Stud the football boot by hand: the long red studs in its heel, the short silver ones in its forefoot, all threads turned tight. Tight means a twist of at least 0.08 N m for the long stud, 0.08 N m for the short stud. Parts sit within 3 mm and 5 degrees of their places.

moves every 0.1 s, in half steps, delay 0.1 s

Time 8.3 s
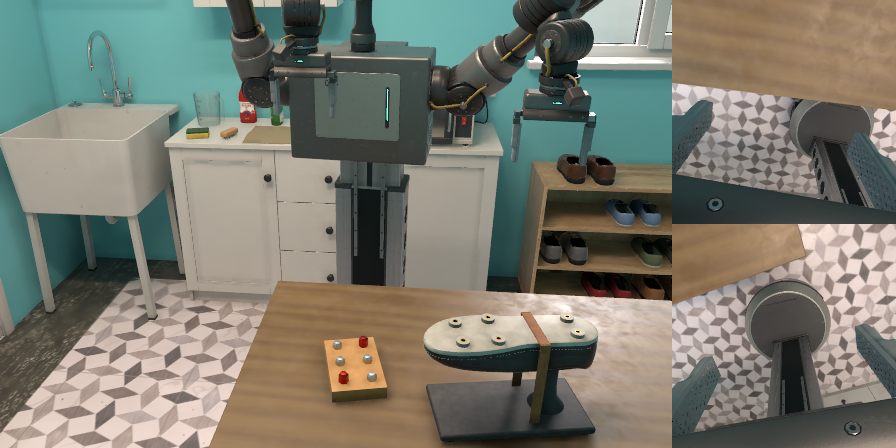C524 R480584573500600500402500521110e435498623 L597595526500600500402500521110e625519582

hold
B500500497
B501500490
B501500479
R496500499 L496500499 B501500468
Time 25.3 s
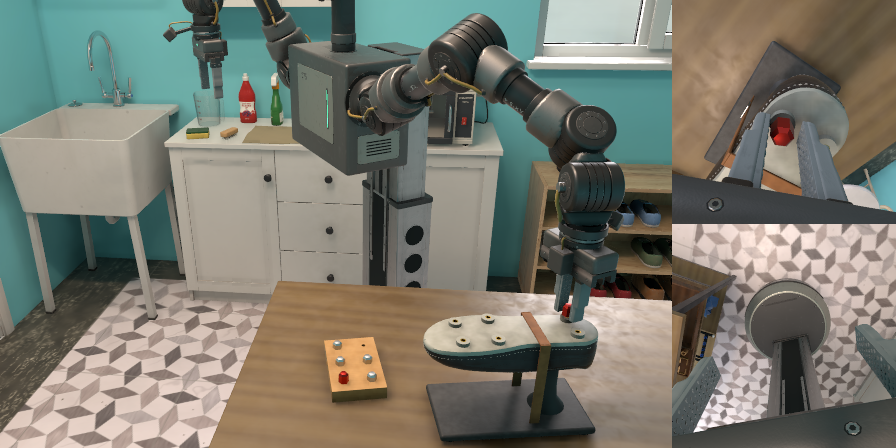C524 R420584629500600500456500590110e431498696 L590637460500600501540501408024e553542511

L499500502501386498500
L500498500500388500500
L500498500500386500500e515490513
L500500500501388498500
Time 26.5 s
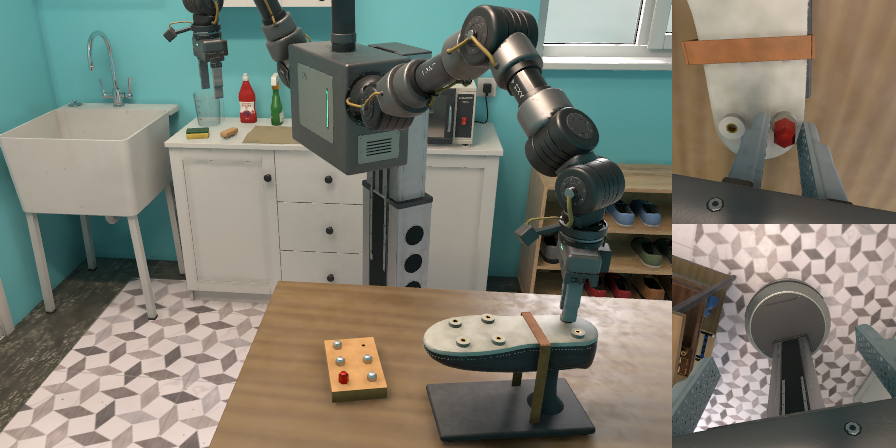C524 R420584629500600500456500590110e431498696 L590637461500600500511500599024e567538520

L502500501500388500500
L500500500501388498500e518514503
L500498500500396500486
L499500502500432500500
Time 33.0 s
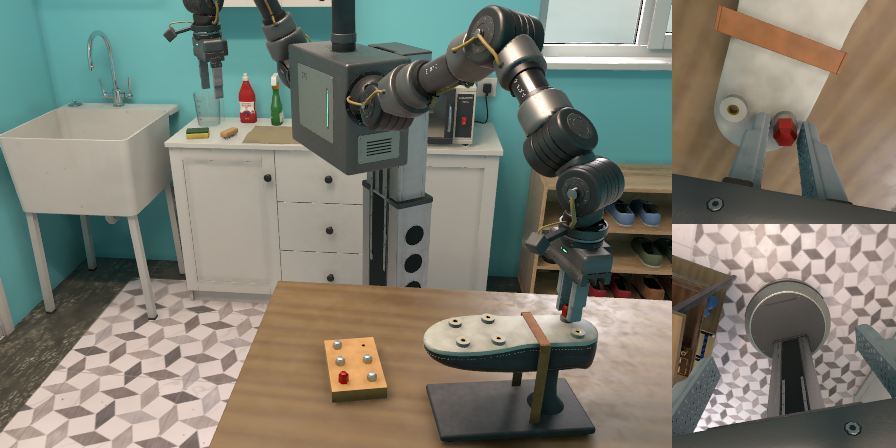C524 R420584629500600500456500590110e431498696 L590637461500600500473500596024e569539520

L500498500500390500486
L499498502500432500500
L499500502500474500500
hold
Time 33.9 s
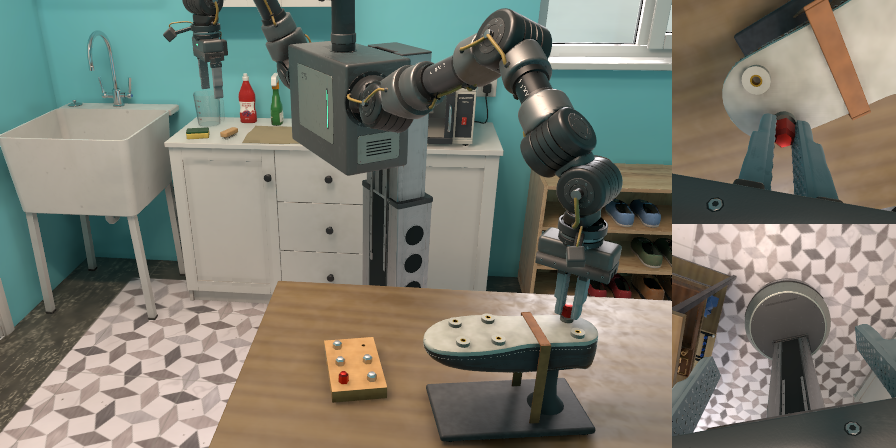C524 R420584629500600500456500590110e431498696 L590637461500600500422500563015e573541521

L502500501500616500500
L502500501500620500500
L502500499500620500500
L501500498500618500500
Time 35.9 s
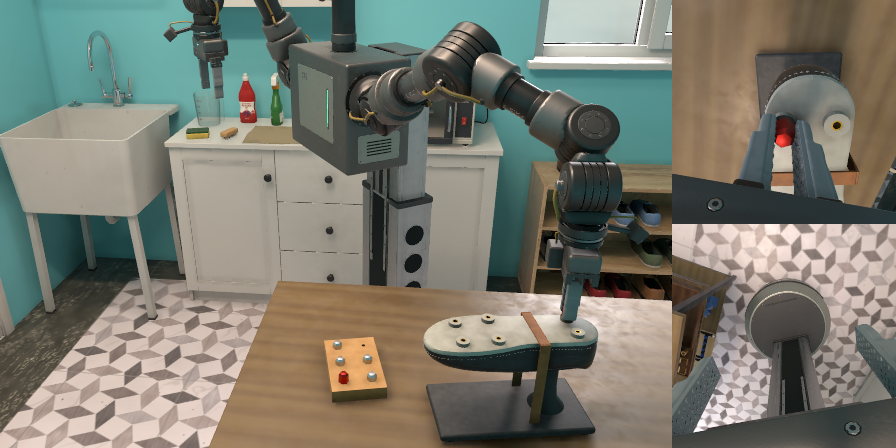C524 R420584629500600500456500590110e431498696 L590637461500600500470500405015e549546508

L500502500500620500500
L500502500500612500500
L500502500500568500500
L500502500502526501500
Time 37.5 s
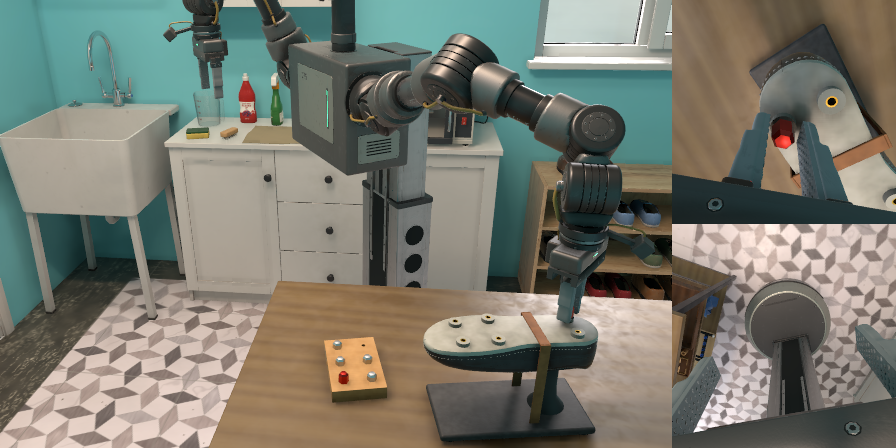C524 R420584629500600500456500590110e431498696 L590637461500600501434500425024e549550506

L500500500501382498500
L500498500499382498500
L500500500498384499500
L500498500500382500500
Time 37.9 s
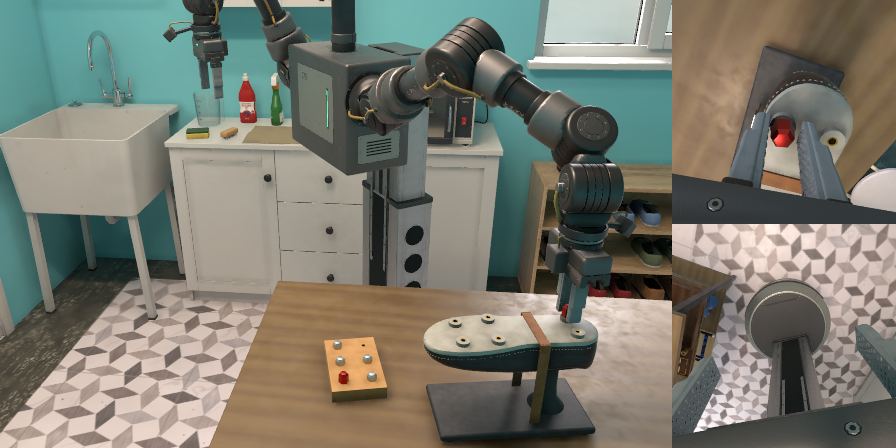C524 R420584629500600500456500590110e431498696 L590637460500600500526500404024e551544509

L500498500500384500500
L500500500501384498500e511486512
L499500502501382498500
L500498500501382498500
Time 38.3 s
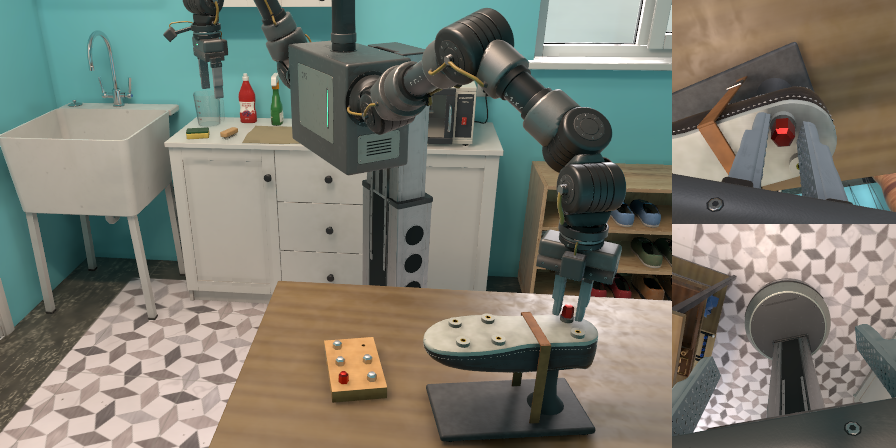C524 R420584629500600500456500590110e431498696 L590637461500600501585501448024e555540513

L500498500500384500500
L499500502498384499500
L499500502501382498500
L500498500501384498500
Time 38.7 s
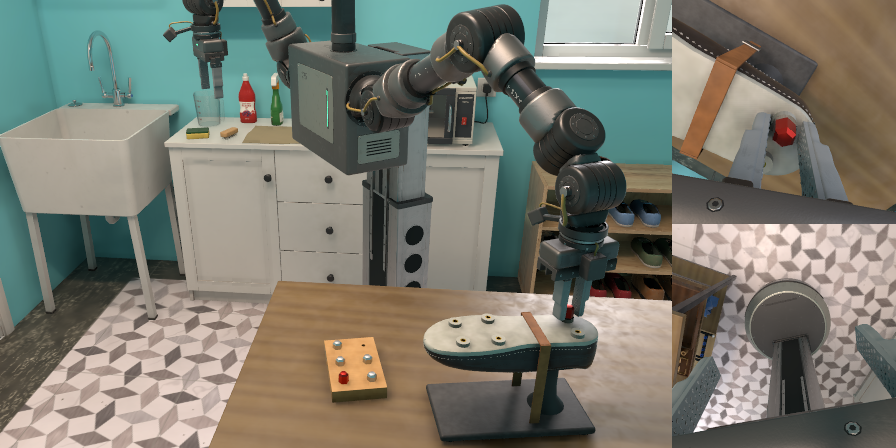C524 R420584629500600500456500590110e431498696 L590637461500600500591500542024e560537516

L499500498500382500500
L500500500500384500500
L502500501500382500500e519506507
L500500500501384498500
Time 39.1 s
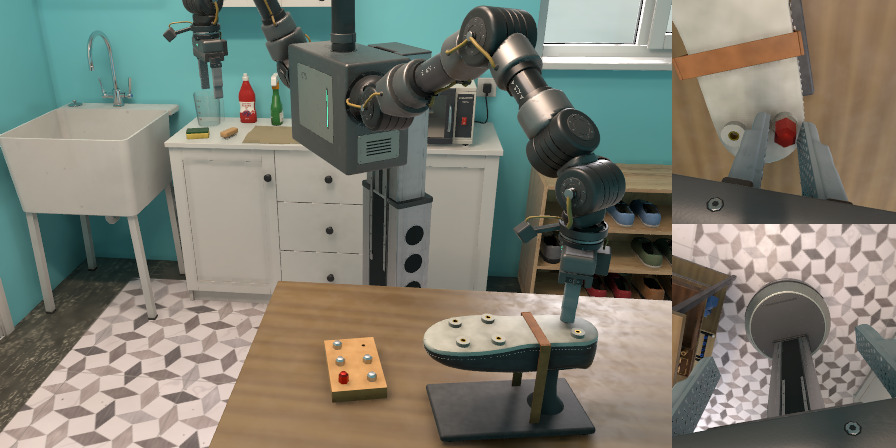C524 R420584629500600500456500590110e431498696 L590637460500600500536500593024e566538519

L499500502501384498500
L498500501500382500500
L500498500500392500486
L502498501500432500500
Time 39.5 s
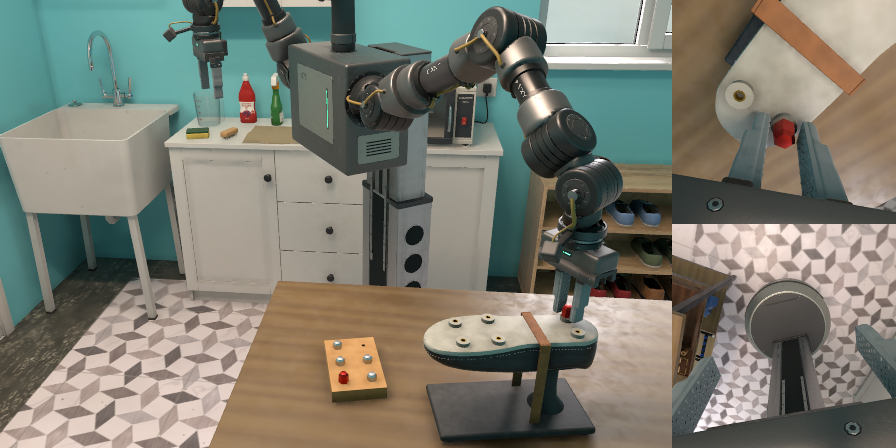C524 R420584629500600500456500590110e431498696 L590637461500600500443500582024e571540521

L500500500
hold
L500500500500510500500
L500500500500550500495
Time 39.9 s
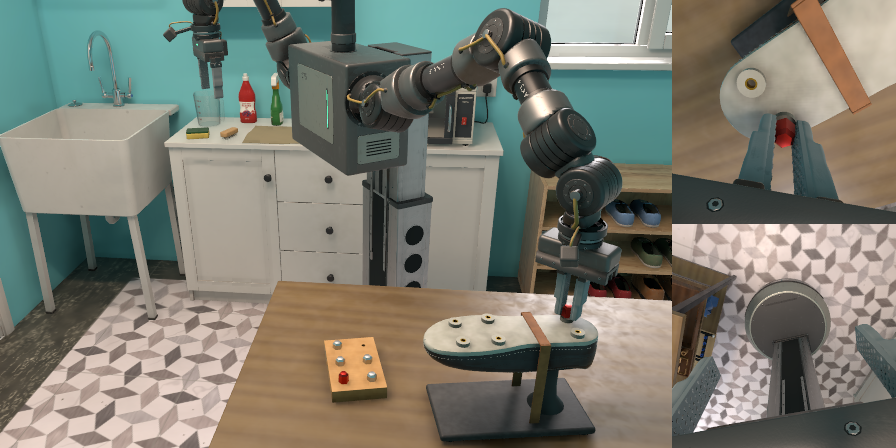C524 R420584629500600500456500590110e431498696 L590637461500600500428500569015e573541521

L500500500500594500504
L500500500500616500500
L501500498500620500500
L501500498500618500500
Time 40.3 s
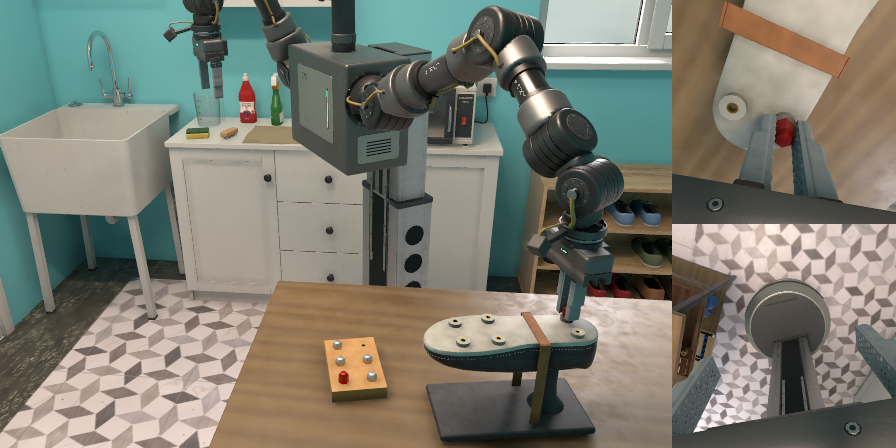C524 R420584629500600500456500590110e431498696 L590637461500600500477500597015e569539520

L501500498500620500500
L501500498500622500500
L501500498500620500500e467498484
L501500498498620499500
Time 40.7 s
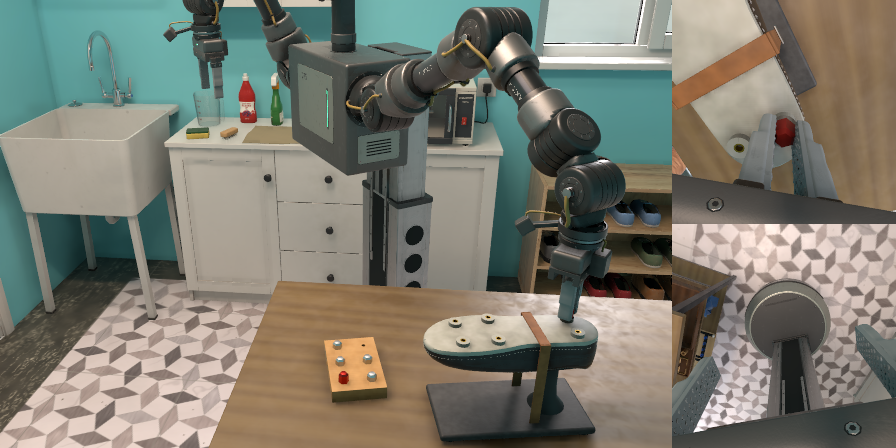C524 R420584629500600500455500590110e431498696 L590637461500600501570500572015e564537518

L501500498498620499500
L501500498500620500500
L501502498500618500500
L501502498500618500500
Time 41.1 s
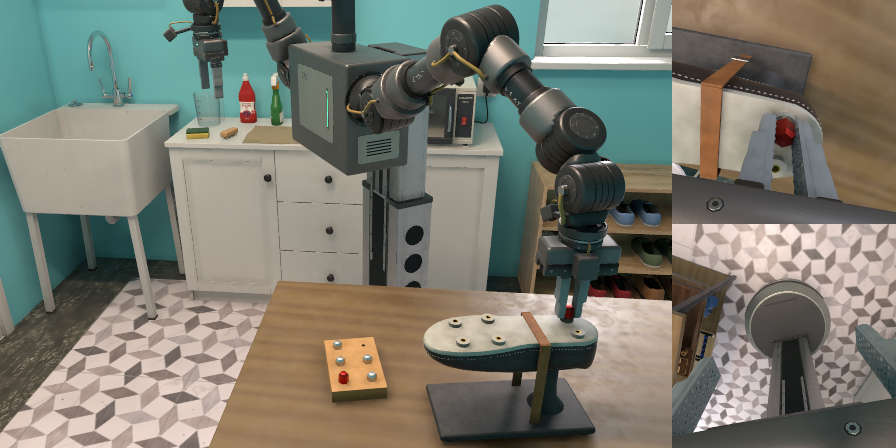C524 R420584629500600500456500590110e431498696 L590637461500600501600500491015e557538515

L501502498500618500500
L501502498499620502500
L501502498499620502500
L501502498500620500500
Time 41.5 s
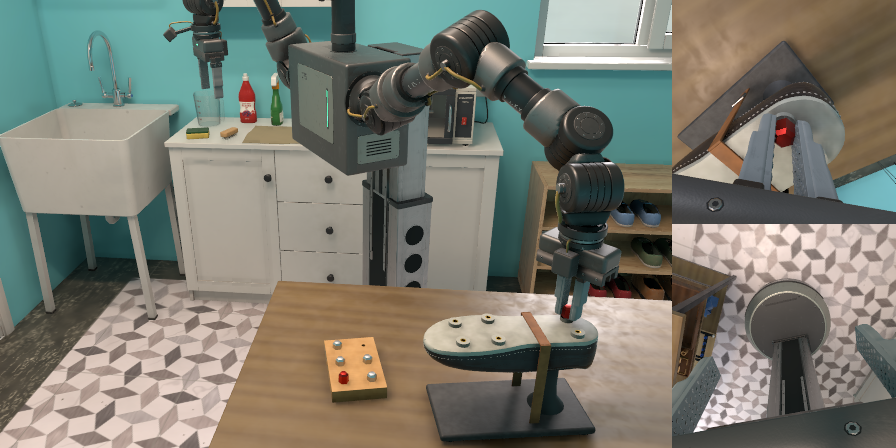C524 R420584629500600500456500590110e431498696 L590637461500600500556500417015e553541512

L499502498500618500500e481530478
L499502498500620500500
L499502498500618500500
L500502500500620500500
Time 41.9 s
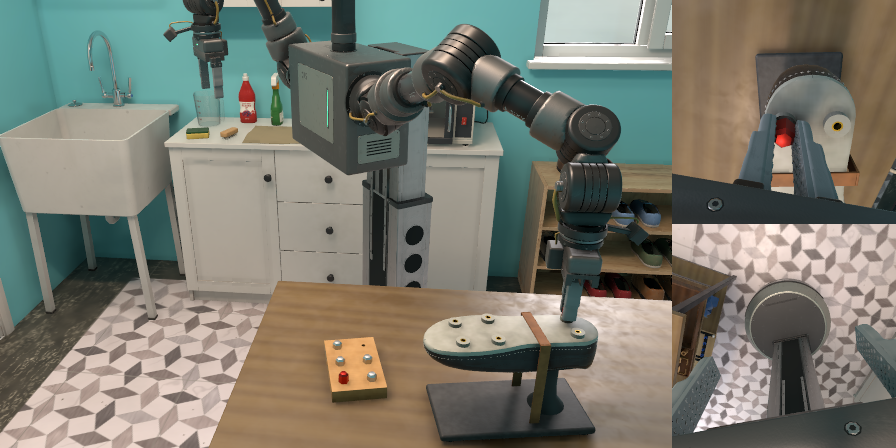C524 R420584629500600500456500590110e431498696 L590637461500600500470500405015e549546508

L500502500500618500500
L500502500500620500500
L500502500500614500500
L500502500500572500500
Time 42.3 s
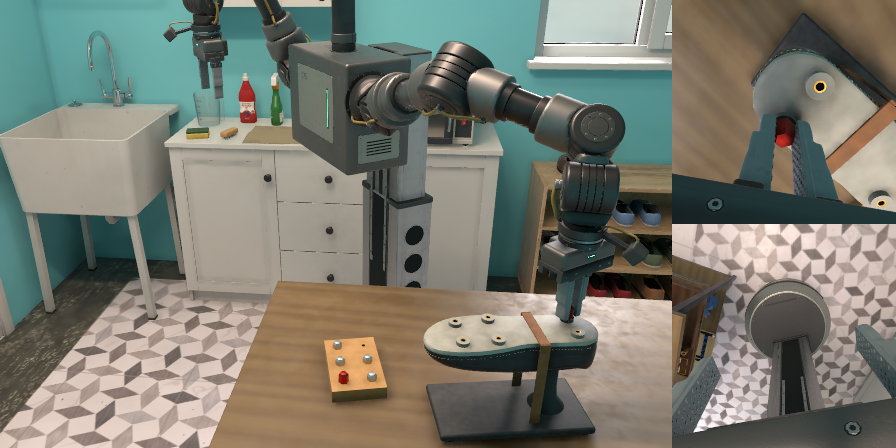C524 R420584629500600500456500590110e431498696 L590637461500600500412500452015e547552505

hold
hold
hold
L500502500500500500510
L500502500500500500509
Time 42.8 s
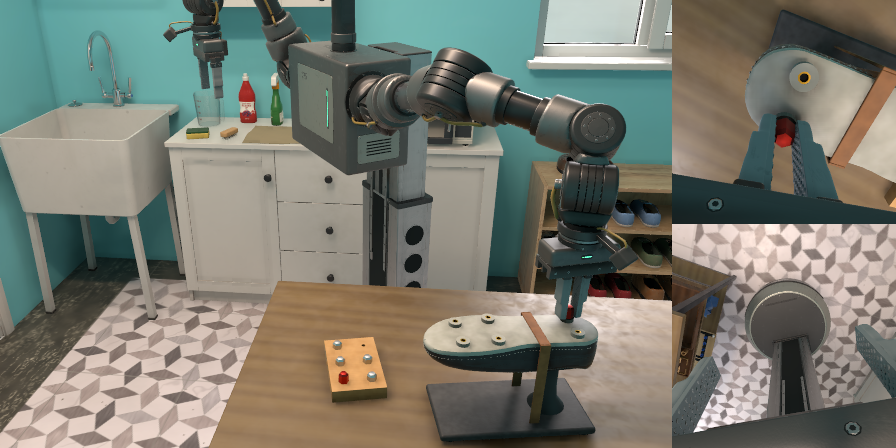C524 R420584629500600500456500590110e431498696 L590637461500600500402500482015e546554504

hold
hold
L500498500500474500500
L500498500500430500500
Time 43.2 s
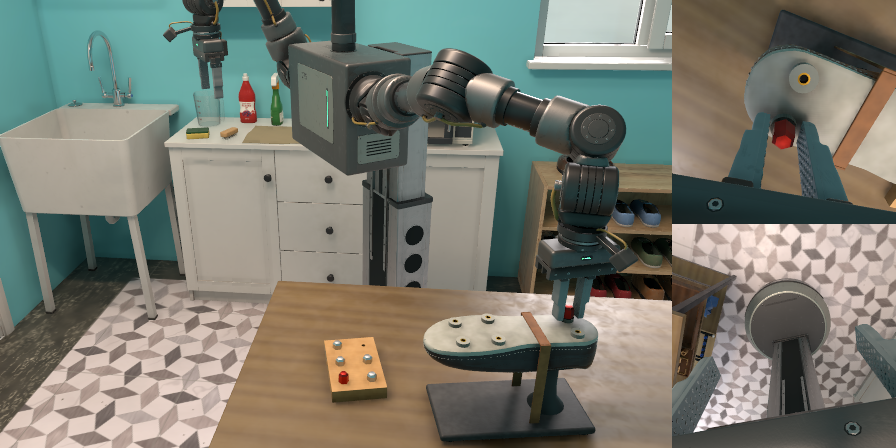C524 R420584629500600500456500590110e431498696 L590638461500600500402500482024e546555504

L500498500500400500500
L499498502500388500500
L500498500500386500500
L500498500500386500500
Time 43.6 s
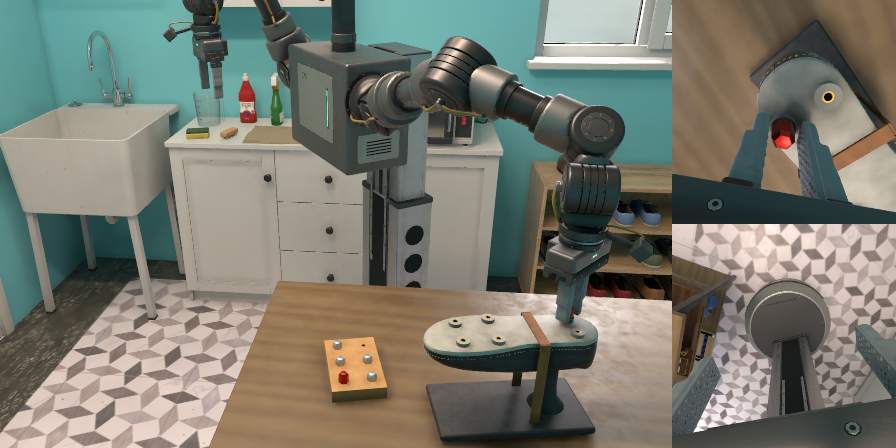C524 R420584629500600500456500590110e431498696 L590638460500600500432500426024e548550506

L499500502500388500500
L500500500501388498500
L500500500501386498500e507482512
L500498500498390499500
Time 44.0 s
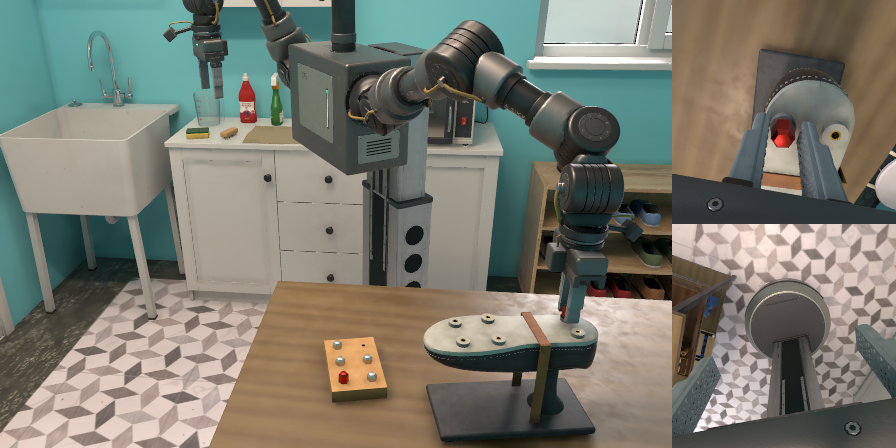C524 R420584629500600500456500590110e431498696 L590638461500600501510501401024e551544509

L499498502498388499500
L500498500500388500500
L500500500500388500500
L500500500501386498500
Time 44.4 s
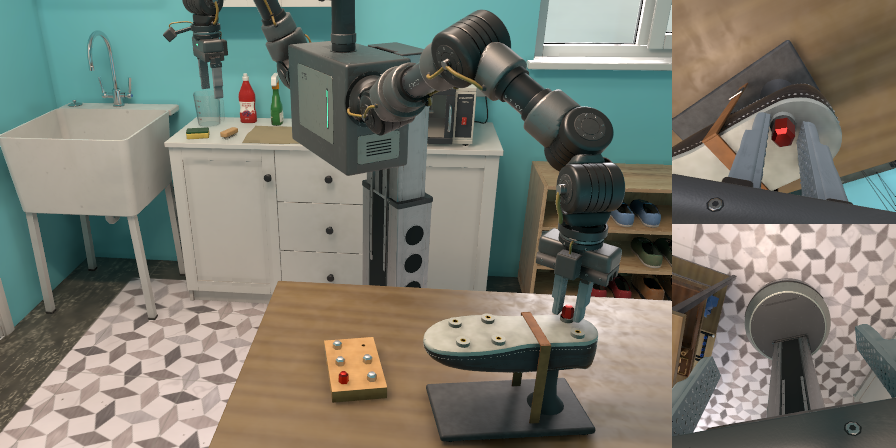C524 R420584629500600500456500590110e431498696 L590638461500600500580501440024e554540512

L500498500501388498500
L500498500500388500500
L499500502500388500500
L499500502501388498500
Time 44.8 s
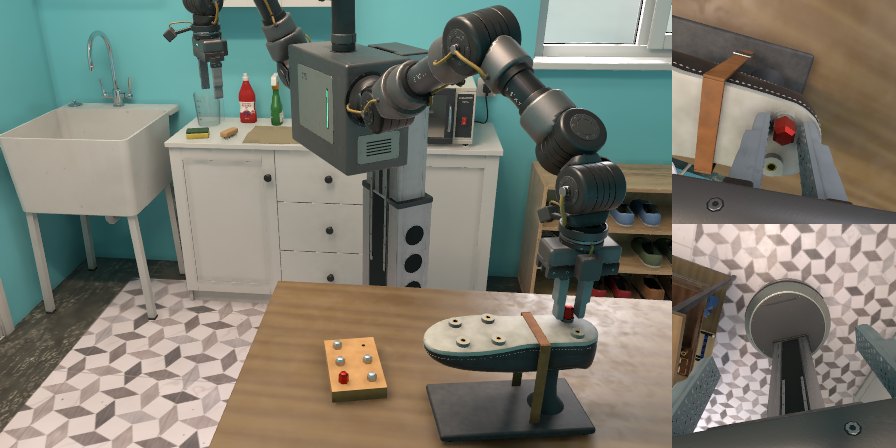C524 R420584629500600500456500590110e431498696 L590637460500600500600500509024e559538516

L500500500501386498500
L500500500500388500500e518500509
L500500500500412500486
L500498500500456500500
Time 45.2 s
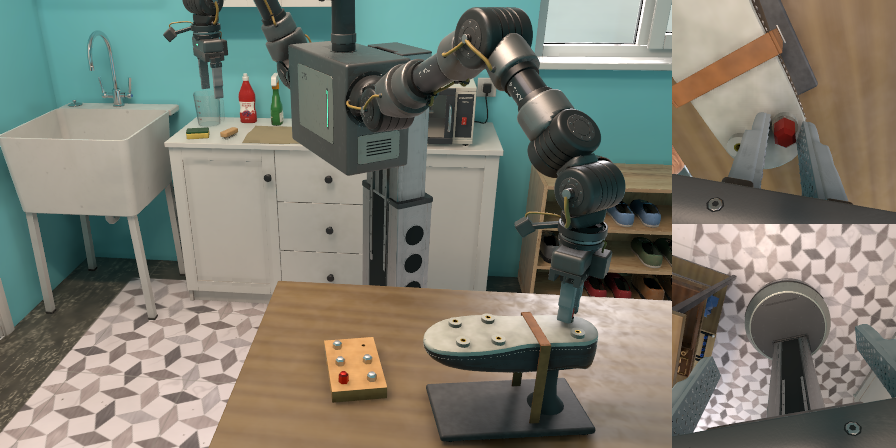C524 R420584629500600500456500590110e431498696 L590638461500600500551500586024e564537518

hold
hold
L498498499500526500500
L498500499500570500495
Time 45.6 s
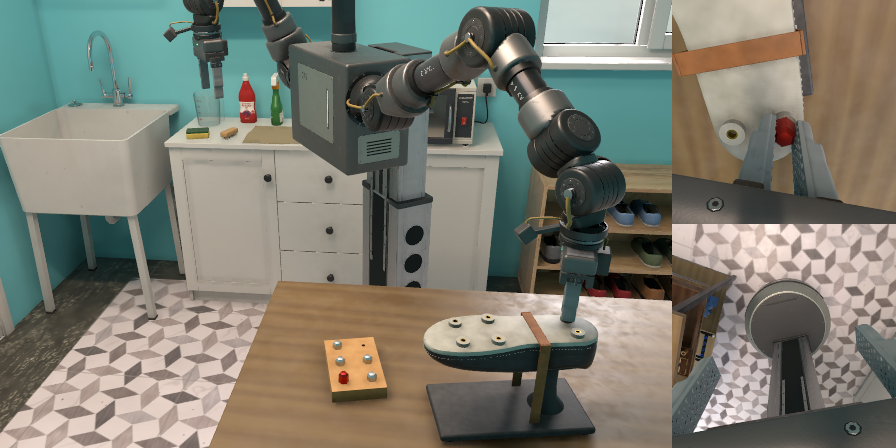C524 R420584629500600500456500590110e431498696 L590638461500600500533500594015e565538519

L500500500500600500504
L500500500500610500500
L500500500500610500500
L500500500500610500500
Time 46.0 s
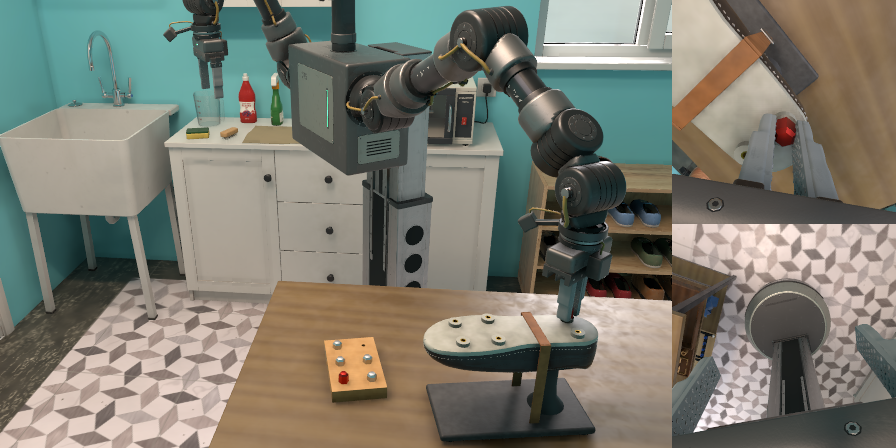C524 R420584629500600500456500590110e431498696 L590638461500600501583500555015e561538517

L500500500500610500500
L500500500500610500500
L500500500500610500500
L500500500500610500500
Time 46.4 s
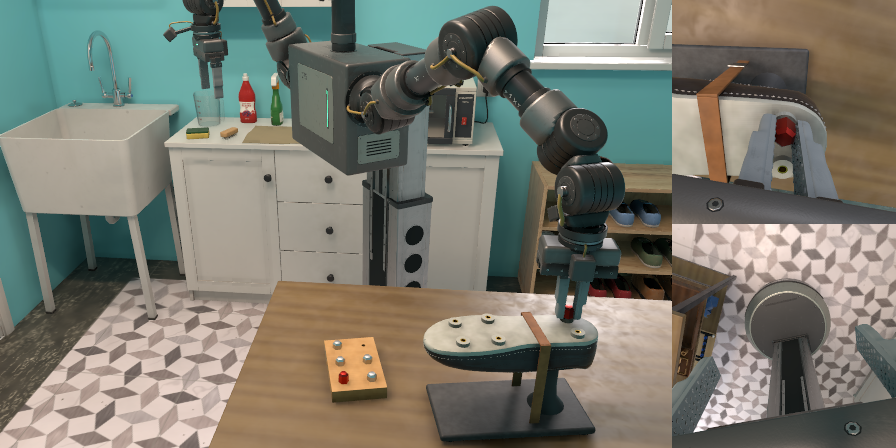C524 R420584629500600500456500590110e431498696 L590638461500600500597500476015e556539514

L500500500500612500500
L500500500500610500500
L500500500500610500500
L502500501500612500500e485528481
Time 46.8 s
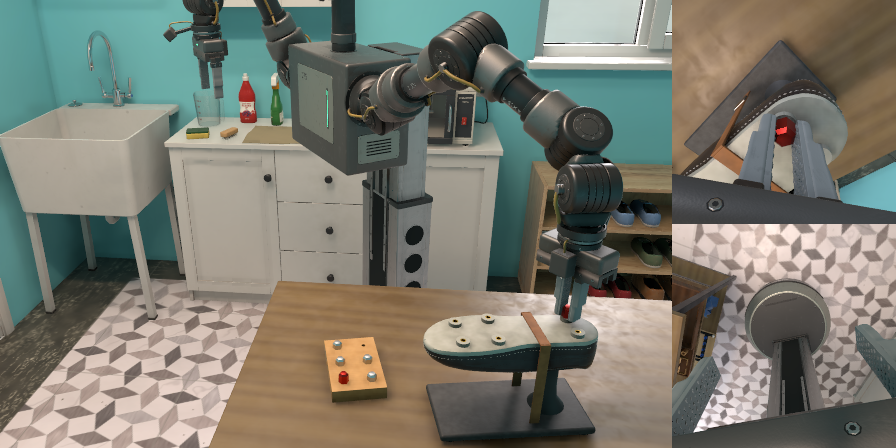C524 R420584629500600500456500590110e431498696 L590638461500600500558500418015e552542511

L502500499500610500500
L502500499500610500500
L501500498500610500500
L501500498500608500500
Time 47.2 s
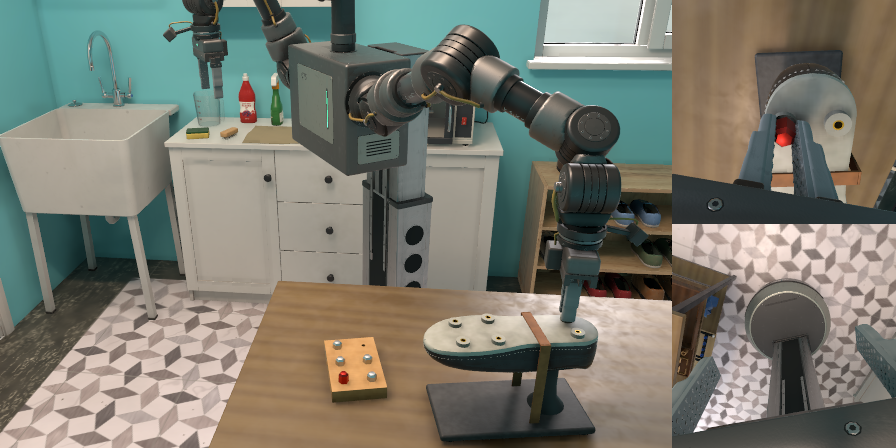C524 R420584629500600500456500590110e431498696 L590638461500600500470500405015e549547507

L501500498500592500500
L501500498500572500500
L501500498500546500500
L500500500500522500500
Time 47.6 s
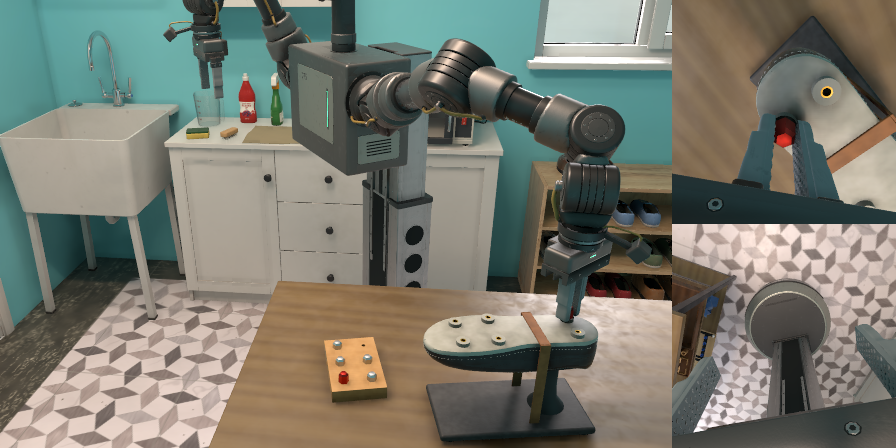C524 R420584629500600500456500590110e431498696 L590638461500600500417500444016e547552505

L500500500
hold
hold
L500500500500502500514
hold
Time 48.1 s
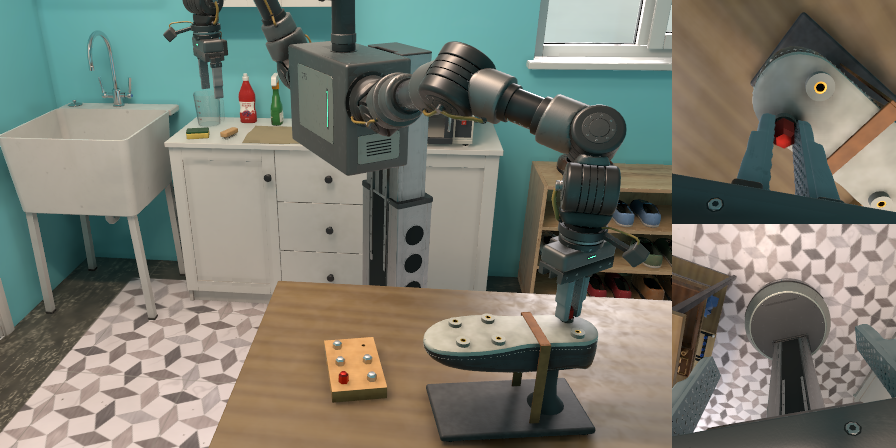C524 R420584629500600500456500590110e431498696 L590638461500600500412500452016e547553505

hold
hold
L500492500500488500500
L500480500500464500500
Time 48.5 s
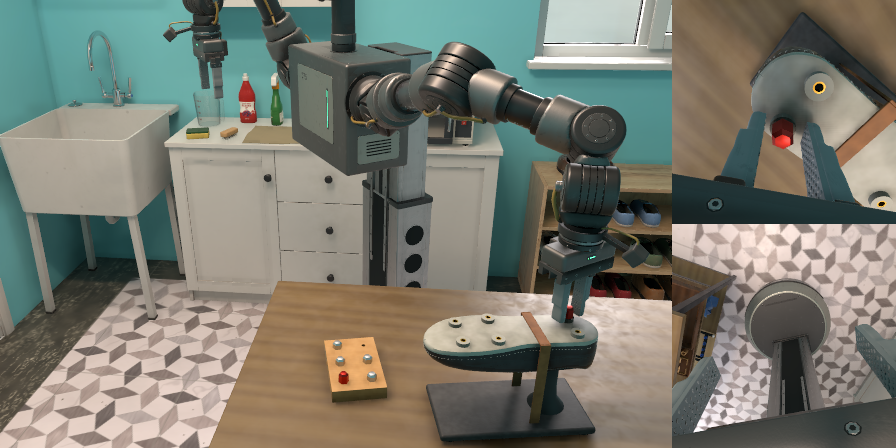C524 R420584629500600500456500590110e431498696 L590638460500600500412500453030e547553505

L499464502501438498500
L499454502501414498500
L477456502500400500500
L436466505500392500500
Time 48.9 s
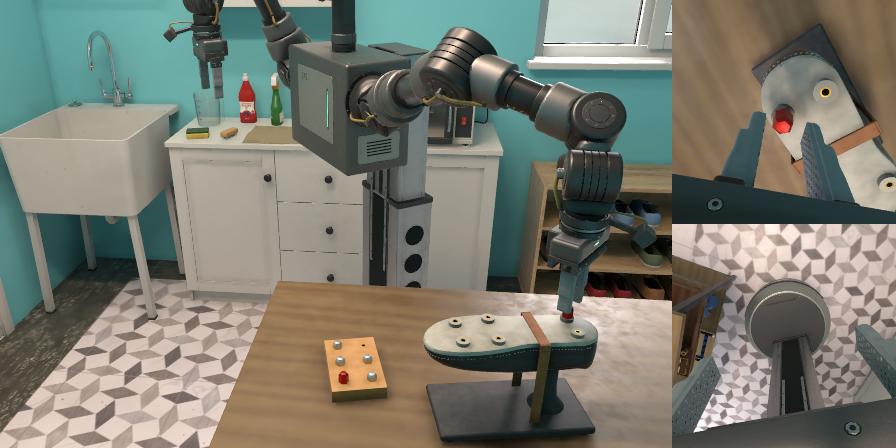C524 R420584629500600500456500590110e431498696 L590633460500600501432501426030e548546508

L400482507500390500500e415444513
L379496507501388498500
L376506506501390498500
L377508507500390500500
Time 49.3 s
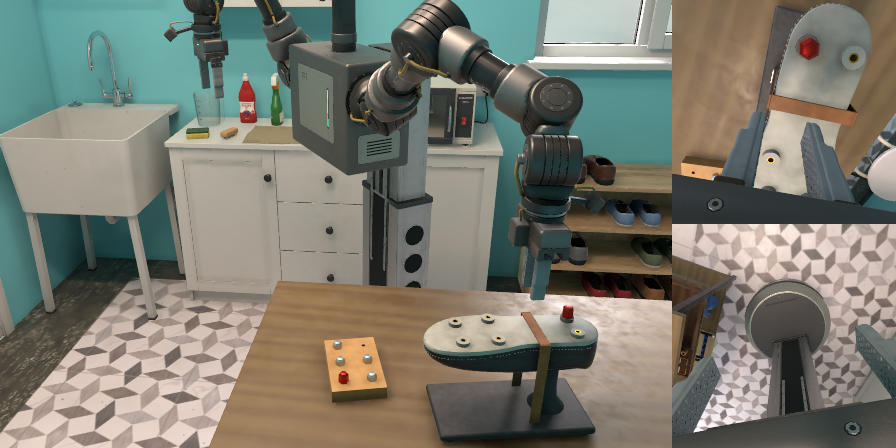C524 R420584629500600500456500590110e431498696 L575627462500600500506500400030e534534511

L379508507500388500500
L381506510500388500500
L377506509500388500500e454472524
L376506506500388500500e457480521
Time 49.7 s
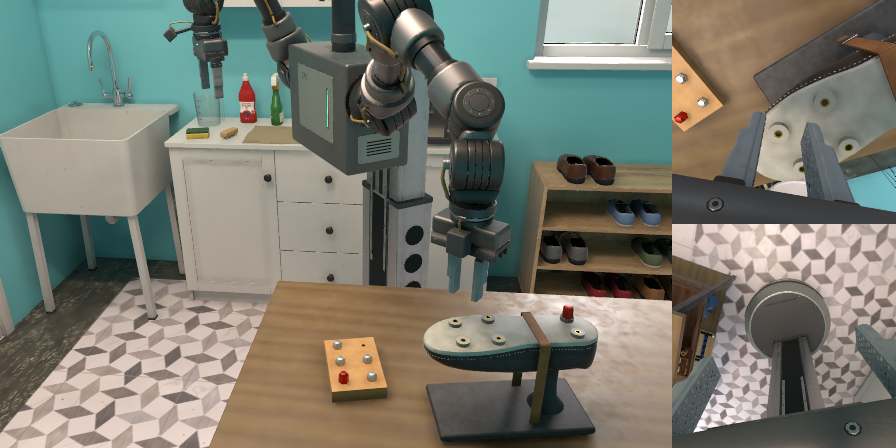C524 R420584629500600500456500590110e431498696 L546629464500600501583500444030e521526517

L378508505500388500500e481482517
L379512507500388500500e517484513
L384522507500388500500e543500496
L394540507500388500500e548532470
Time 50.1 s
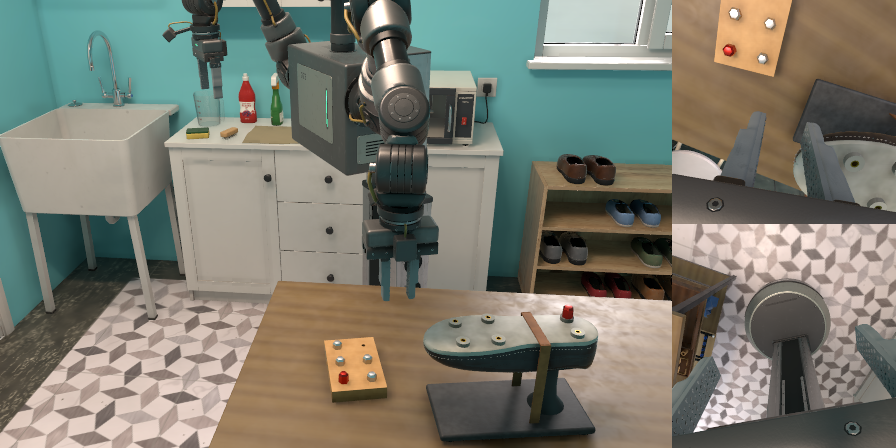C524 R420584629500600500456500590110e431498696 L522631465500600501599500514030e518522521

L413568505500388500500e539560451
L445596503500390500500
L473604501501398498500
L489594501498410499500
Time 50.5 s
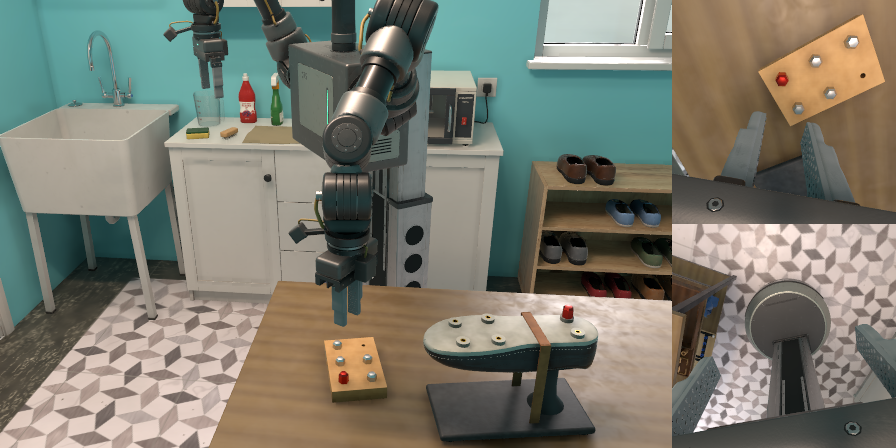C524 R420584629500600500456500590110e431498696 L501645467500600501548499588030e525533512

L499572502498430499500
L501554502500448500500
L500534500500468500500
hold
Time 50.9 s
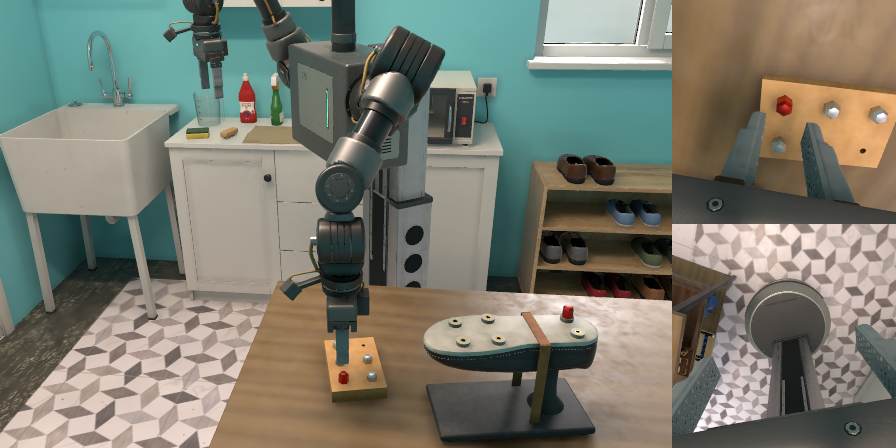C524 R420584629500600500456500590110e431498696 L500662467500600501495499600030e527547504

L499502502499498502500
L499498502499500502500
hold
L500508500
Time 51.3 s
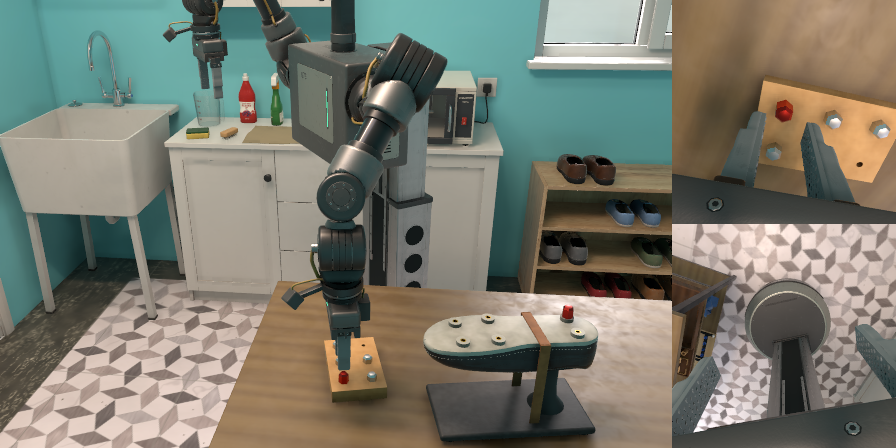C524 R420584629500600500456500590110e431498696 L500664467500600501489499599030e528549504

L499524502
L499534502
L502538501
L502534501
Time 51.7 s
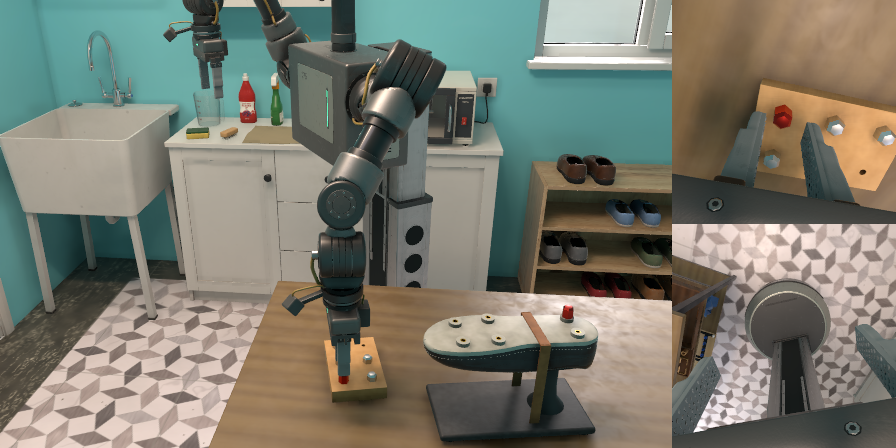C524 R420584629500600500456500590110e431498696 L500668467500600500489500599030e527552502

L499526502
L499516502
hold
L500500500
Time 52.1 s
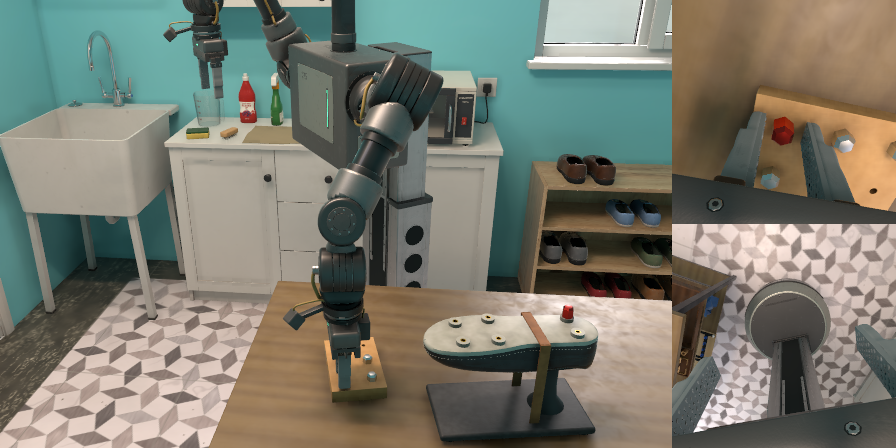C524 R420584629500600500456500590110e431498696 L500674467500600500489500599030e526556501

L500500500498500499480
hold
L500498500500500500500
L500498500
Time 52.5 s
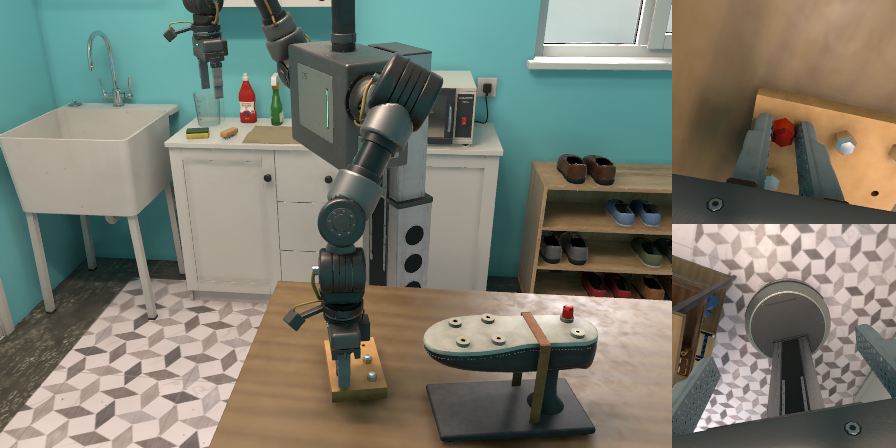C524 R420584629500600500456500590110e431498696 L500674467500600500489500599015e526556501

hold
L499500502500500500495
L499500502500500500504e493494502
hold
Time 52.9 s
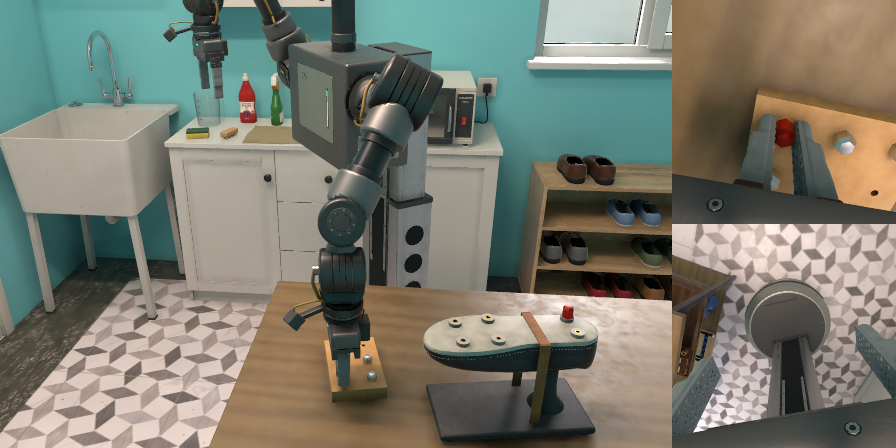C524 R420584629500600500456500590110e431498696 L500674467500600500489500599015e526556501

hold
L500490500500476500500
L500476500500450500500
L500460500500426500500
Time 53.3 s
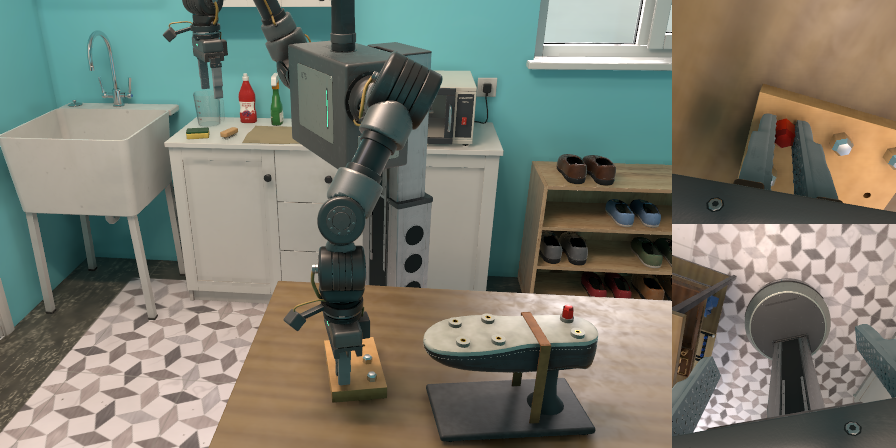C524 R420584629500600500456500590110e431498696 L500673467500600500477500597015e526555501

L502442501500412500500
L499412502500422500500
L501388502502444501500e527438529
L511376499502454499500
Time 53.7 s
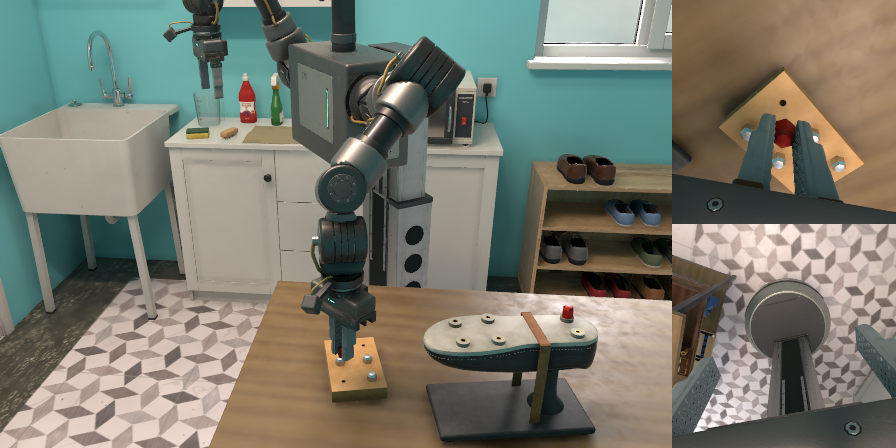C524 R420584629500600500456500590110e431498696 L500658467499600499429500570016e534550503

L524378496501456498500
L555398491501456498500
L587424485501456498500
L610456479500456500500
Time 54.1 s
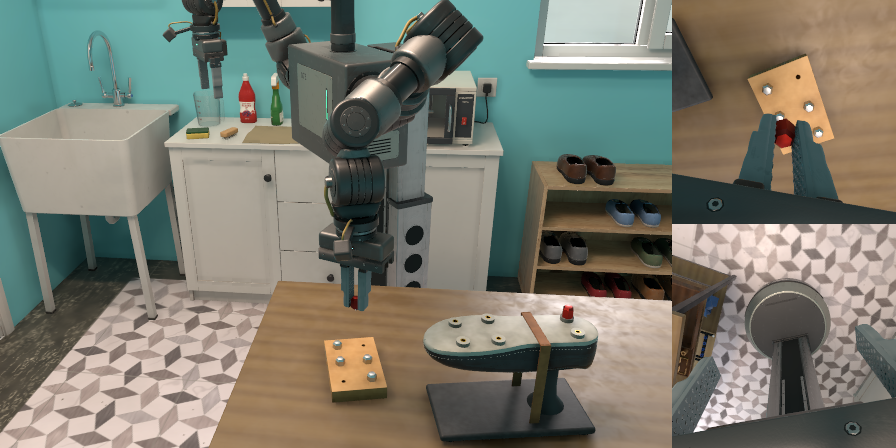C524 R420584630500600500456500590110e431498696 L508634466500600500410500543015e542537511

L622478479500454500500e565498520
L629488478501454498500e557502518
L627488478501456498500e549506516
L624490479501456498500e544510514
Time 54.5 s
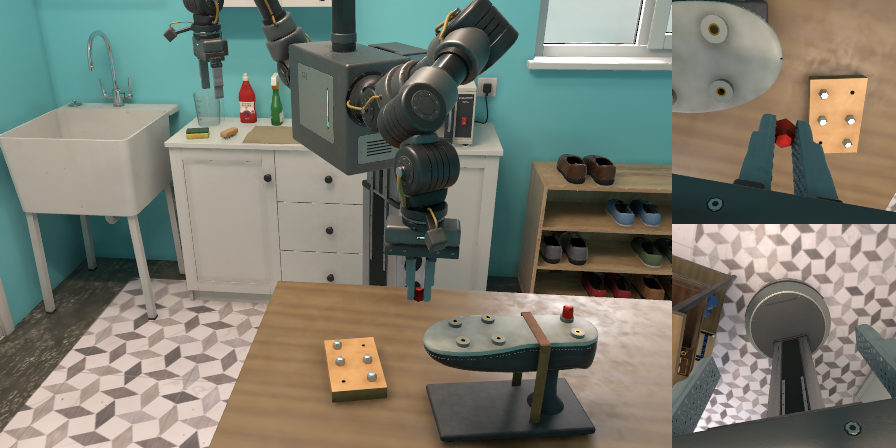C524 R420584629500600500455500590110e431498696 L530629461499600500401499514015e557536516

L627490478501454498500e538510513
L627490478501454498500e531516507
L629490478501454498500e524518503
L627490478499456498500e516522496
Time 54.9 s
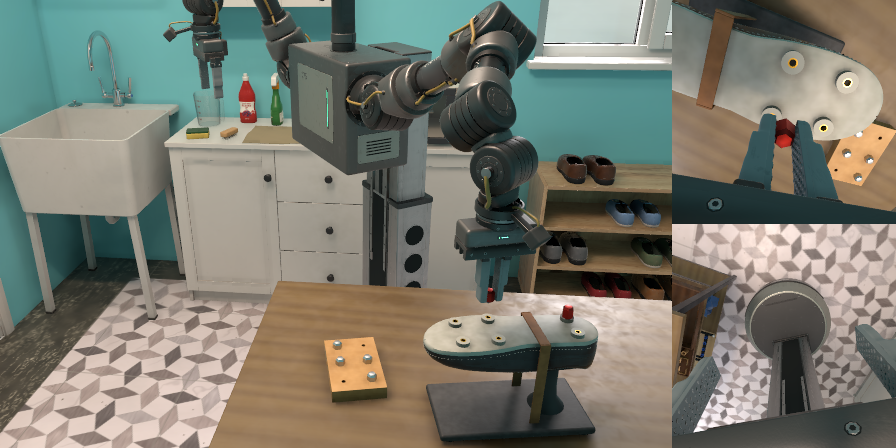C524 R420584629500600500456500590110e431498696 L560627456499600501403499477015e565539518

L622490479499456498500e506528487
L607492482500462500500
L585496485500470500500
L560510488499476498500
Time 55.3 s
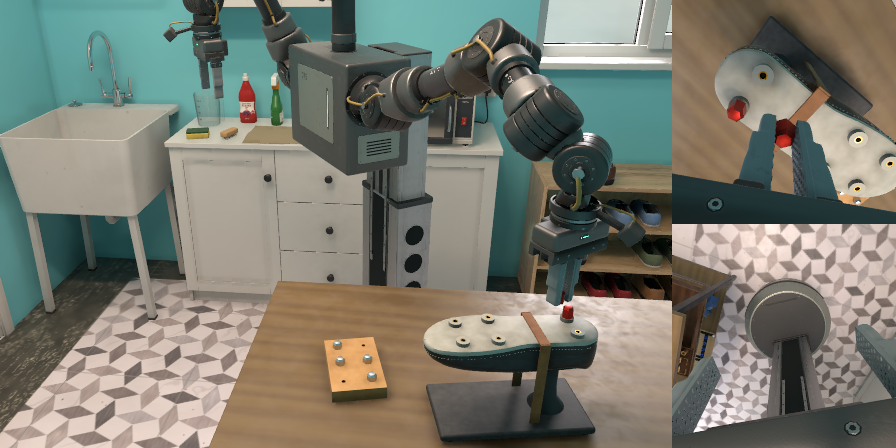C524 R420584629500600500456500590110e431498696 L582625452499600500413499451015e567545516

L533522493499482498500
L513518497
hold
hold
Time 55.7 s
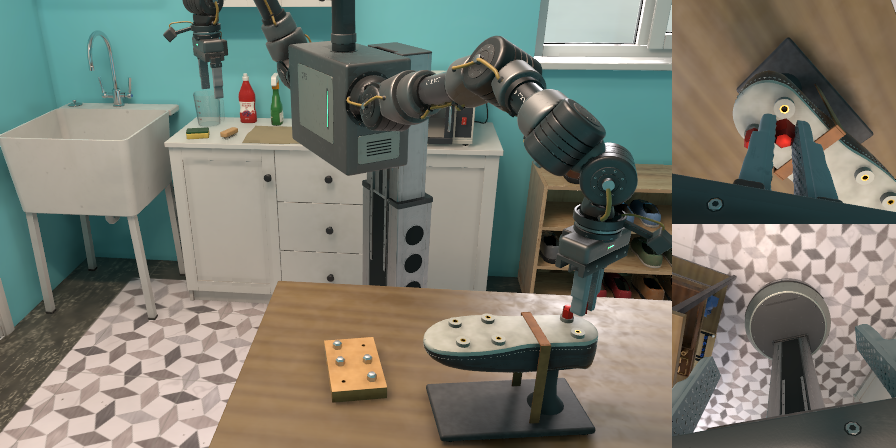C524 R420584629500600500456500590110e431498696 L591629450500600500420500440015e568551513

hold
hold
L500512500500486500500
L500524500502472501500
